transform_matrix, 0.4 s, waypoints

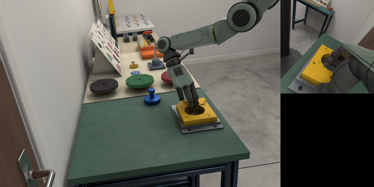R 512 -72 46, -20 -6 -98, -40 92 2, 44, tips 20 24 148, 30 89 150, 8 85 150, -13 52 67. Base. Camera 363 927 582, 32 -85 -43, -95 -30 -10
matrix: -0.896 -0.399 -0.197 0.512 -0.394 0.917 -0.062 -0.072 0.206 0.022 -0.978 0.046; gripper: 0.044; thumb: 0.020 0.024 0.148; index: 0.030 0.089 0.150; middle: 0.008 0.085 0.150; ring: -0.013 0.052 0.067
base: 0.000 0.000 0.000

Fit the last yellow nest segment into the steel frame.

matrix: -0.896 -0.399 -0.197 0.512 -0.395 0.917 -0.062 -0.072 0.205 0.022 -0.979 0.041; gripper: 0.029; thumb: 0.021 0.037 0.146; index: 0.030 0.082 0.149; middle: 0.007 0.078 0.148
